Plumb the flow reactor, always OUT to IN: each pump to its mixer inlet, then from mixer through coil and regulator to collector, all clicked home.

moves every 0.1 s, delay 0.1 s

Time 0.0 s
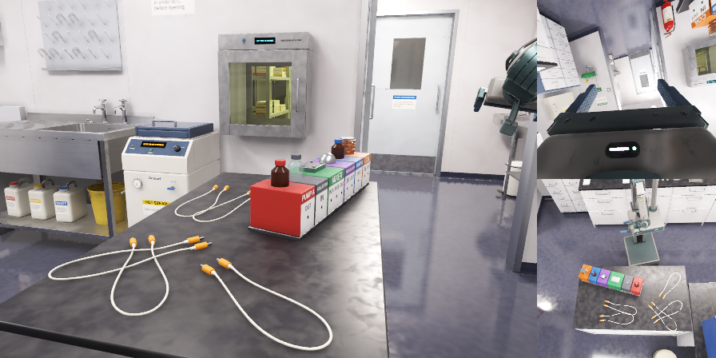C514 R636518477536538585411487543110e679435425

hold
B501500503
B504500512
B508500525
B513500540
R499500499 B517501551
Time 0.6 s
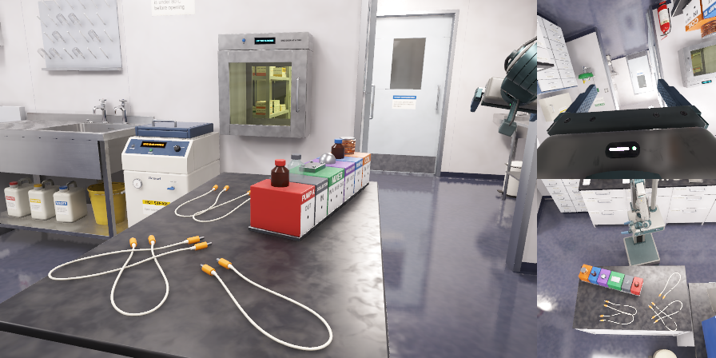C514 R632518474532538587409487540110e677435425

B520501562
B523501569
B525502576
R499500500 B527502581
B528502585
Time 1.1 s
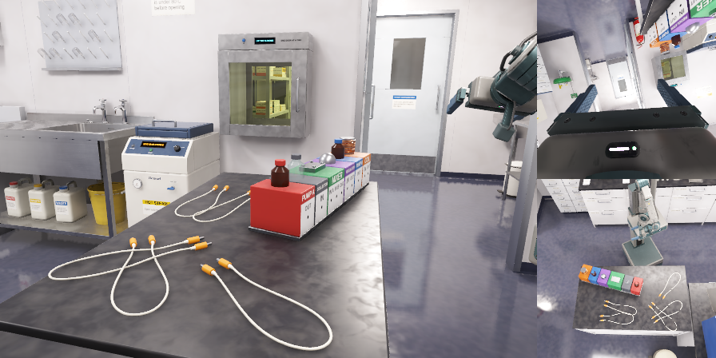C514 R609518458512538592402487518110e665435420

B528502584
B528502584
B527502580
B525502574
B522502566
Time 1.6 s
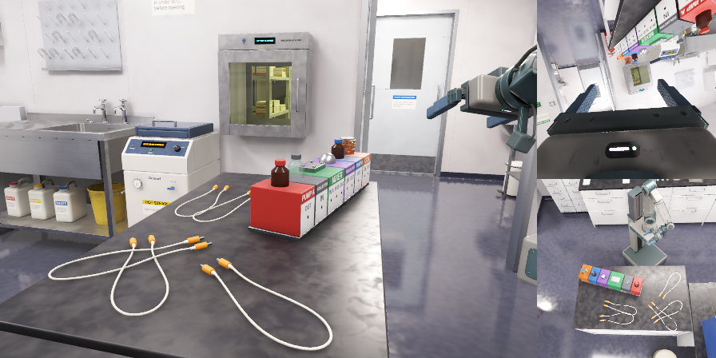C514 R586518431485538591401487490110e651435410

B518501556
B515501545
B511501533
R501500501 B508501521
hold
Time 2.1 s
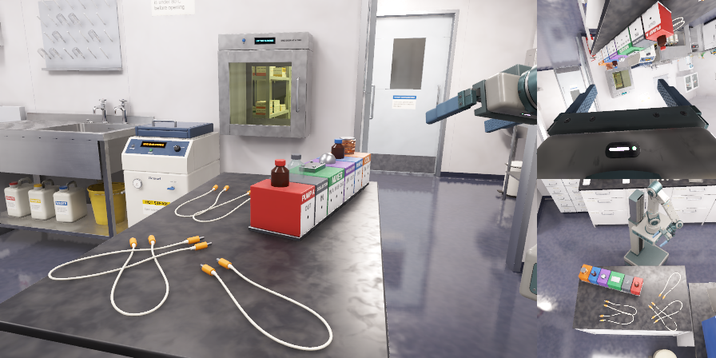C514 R577518412470538587405487473110e643435402

B503501495
R500500501 B504501484
B509500472
B513500460
R499500501 B517500450
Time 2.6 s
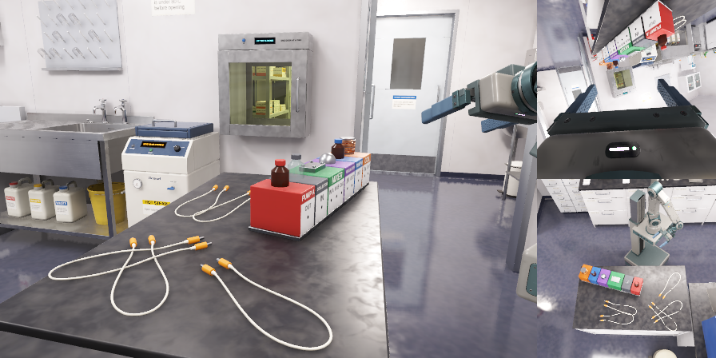C514 R576518414473538589404487477110e641435401

B520500441
B522499433
B525499424
B527498417
B529498413
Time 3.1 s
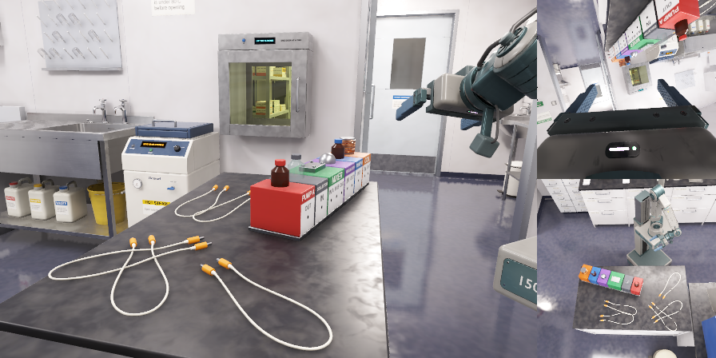C514 R571518426492538592401487497110e633435400

B529498409
R500500501 B530497408
B530497407
B530497408
B529497414
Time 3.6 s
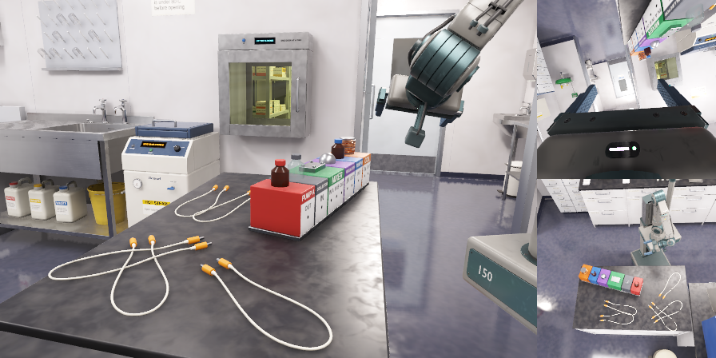C514 R569518444520538590405487527110e621435400

B528497418
B526498424
B523498432
B521498441
B518498449
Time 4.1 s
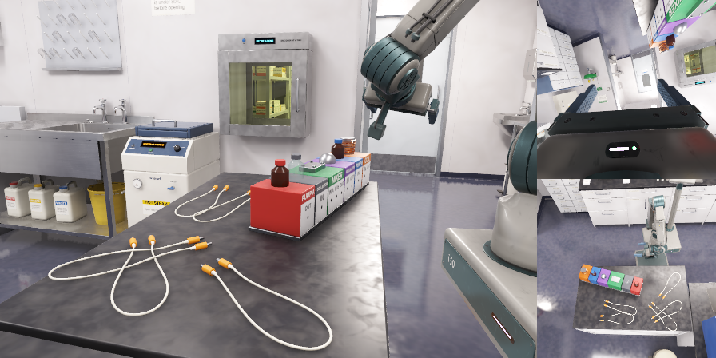C514 R572519460543538582415487551110e610435404

R500500499 B514499460
B510499471
B506499483
R500500500 B503499493
R499500500
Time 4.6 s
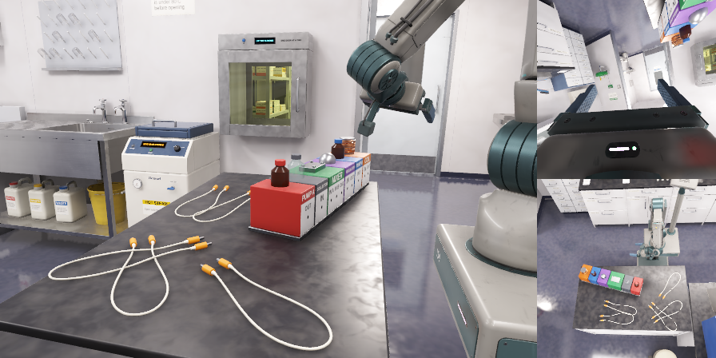C514 R574519466553538576422487561110e605435407

hold
hold
hold
hold
R497502498498501501500 B500500500
R492504496496503503500
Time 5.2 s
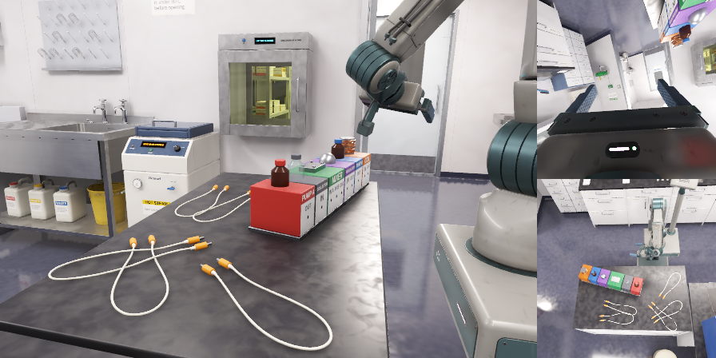C514 R574519466552538576422487561110e604435407

R485507493494506505500
R480510491492509507500
R474513488490510510500
R471514486489511512500
R470515485489511514500
